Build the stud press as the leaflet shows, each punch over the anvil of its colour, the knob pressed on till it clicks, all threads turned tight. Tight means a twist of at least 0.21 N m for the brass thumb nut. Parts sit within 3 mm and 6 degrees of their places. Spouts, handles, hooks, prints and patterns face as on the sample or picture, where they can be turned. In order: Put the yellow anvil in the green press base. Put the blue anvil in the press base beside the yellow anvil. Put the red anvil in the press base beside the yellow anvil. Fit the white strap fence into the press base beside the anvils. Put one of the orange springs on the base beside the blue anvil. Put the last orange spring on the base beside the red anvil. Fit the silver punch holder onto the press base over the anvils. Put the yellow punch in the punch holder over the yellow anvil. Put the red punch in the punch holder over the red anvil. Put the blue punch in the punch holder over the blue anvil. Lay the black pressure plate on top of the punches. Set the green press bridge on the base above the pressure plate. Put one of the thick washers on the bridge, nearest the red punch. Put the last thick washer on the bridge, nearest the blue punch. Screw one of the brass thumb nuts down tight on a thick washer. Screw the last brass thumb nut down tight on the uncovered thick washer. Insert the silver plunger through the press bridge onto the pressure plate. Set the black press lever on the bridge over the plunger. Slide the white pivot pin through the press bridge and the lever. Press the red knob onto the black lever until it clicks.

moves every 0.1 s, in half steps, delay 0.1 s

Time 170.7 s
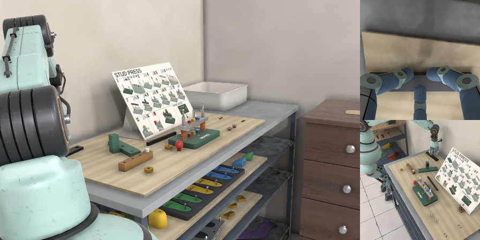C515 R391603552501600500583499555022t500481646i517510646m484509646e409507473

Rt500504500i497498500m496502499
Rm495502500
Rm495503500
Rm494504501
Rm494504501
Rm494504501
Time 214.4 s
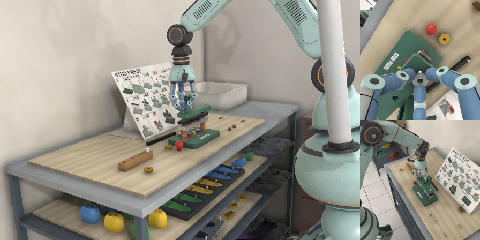C515 R501574573502600497408503540018t500484646i515509646m485508646e566462546

R498508499
R498506499
R500508500
R502508501
hold
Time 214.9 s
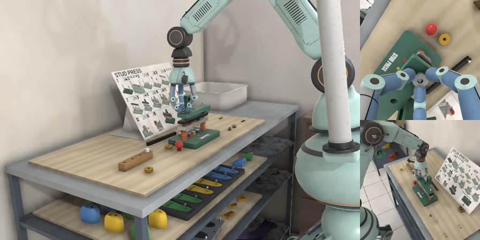C515 R501576573502600498408503540018t500484646i515509646m485508646e565462546

R500502500
hold
hold
hold
Rt500503499i496498498m503498499
Rt500499500i499500500m501500500
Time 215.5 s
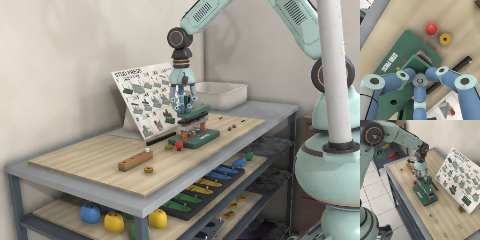C515 R501576573502600498408503540018t500484647i515509646m485508646e565462546

Rt500498500i502501500m498501500
Rt500496500i504502500m496502500
Rt500493500i507504500m493504500
Rt500492500i507504500m492505500
Ri507504500m492505501
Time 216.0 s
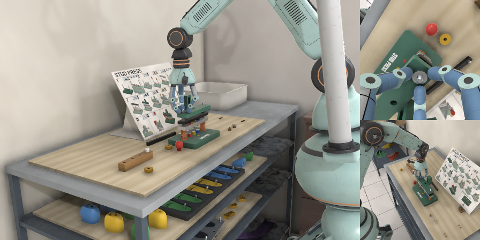C515 R501576573502600498408503540031t500477647i521512646m481511646e565462546

Rt500498500i502501500
Ri499499500m496502501
Rt500501500m496502501
hold
Rm497501501
Rm498501501
R503492499
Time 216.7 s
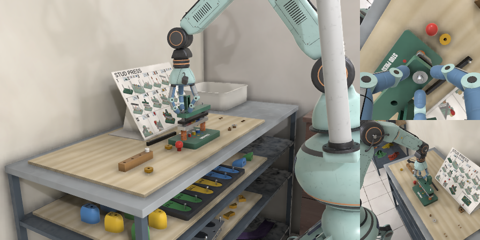C515 R501576573502600498408503540036t500475647i522512646m477514646e565462546

R511474497m499501501
R531462500m502499500
R556460509500502500500m503498500
R574470522500504500500
R584492538500504500500
